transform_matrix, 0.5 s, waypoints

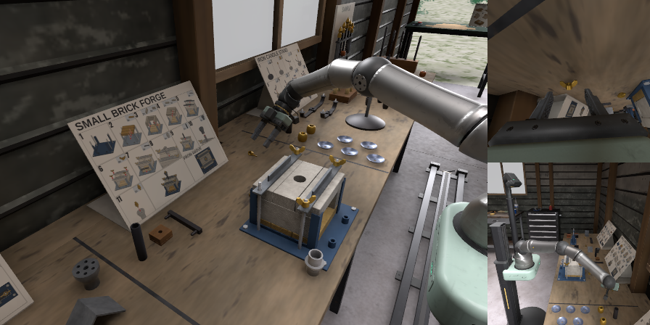R 715 -212 51, 27 65 -71, -93 38 0, 61. Base. Camera 243 661 556, 45 -73 -52, -85 -53 0
matrix: -0.264 -0.926 0.271 0.715 -0.655 0.378 0.655 -0.212 -0.708 -0.004 -0.706 0.051; gripper: 0.061
base: 0.000 0.000 0.000

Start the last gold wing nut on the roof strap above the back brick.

matrix: -0.263 -0.928 0.265 0.728 -0.656 0.374 0.656 -0.181 -0.707 -0.001 -0.707 0.016
